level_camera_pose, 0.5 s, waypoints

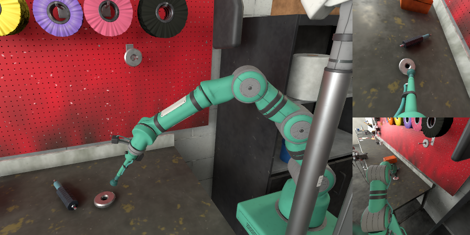R -268 613 778, -52 85 12, -34 -33 88, 40. Camera 703, 0 38 93, 100 0 0
R433653445448585512466467588040

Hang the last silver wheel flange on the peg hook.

R428663445494600502457496590040
